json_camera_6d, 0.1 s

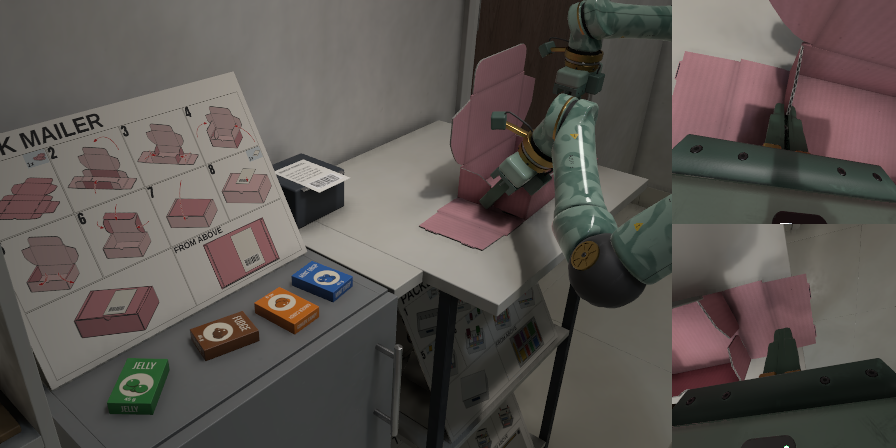R 468 -202 1315, -3 85 53, 66 -38 65, 0. L 272 -44 1150, -42 54 73, 66 -37 66, 2. Base. Camera 542, -1 -87 -49
{"right": {"position": [0.468, -0.202, 1.315], "rotation": [-0.750, -0.368, 0.550, 0.661, -0.376, 0.649], "gripper": 0.000}, "left": {"position": [0.272, -0.044, 1.150], "rotation": [-0.623, -0.757, 0.198, 0.657, -0.369, 0.657], "gripper": 0.002}, "base": [0.000, 0.000, 0.000]}

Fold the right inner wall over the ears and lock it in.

{"right": {"position": [0.498, -0.195, 1.359], "rotation": [-0.757, -0.330, 0.563, 0.653, -0.399, 0.644], "gripper": 0.000}, "left": {"position": [0.271, -0.036, 1.155], "rotation": [-0.625, -0.753, 0.206, 0.659, -0.367, 0.656], "gripper": 0.000}, "base": [0.000, 0.000, 0.000]}
